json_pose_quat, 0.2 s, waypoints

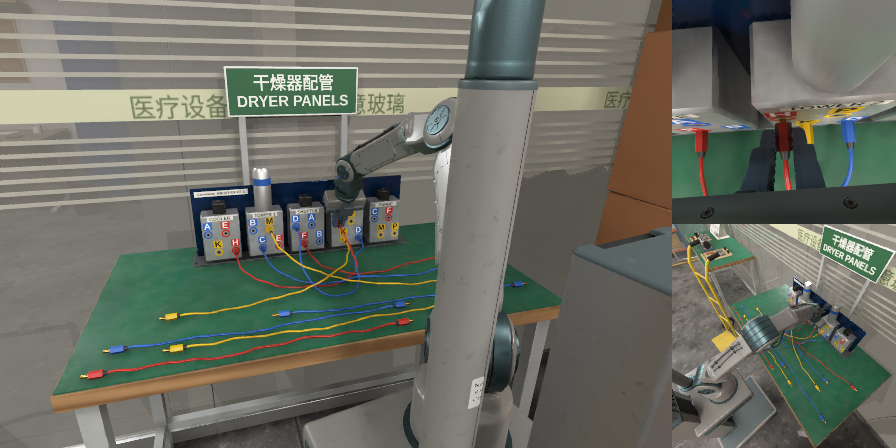R 730 -97 106, 50 -5 -87, -12 -99 -1, 14. Camera -305 373 535, 85 -38 -36, -41 -91 1
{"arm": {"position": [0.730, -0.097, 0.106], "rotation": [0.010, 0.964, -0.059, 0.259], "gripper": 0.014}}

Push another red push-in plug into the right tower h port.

{"arm": {"position": [0.741, -0.099, 0.106], "rotation": [0.011, 0.963, -0.059, 0.262], "gripper": 0.000}}
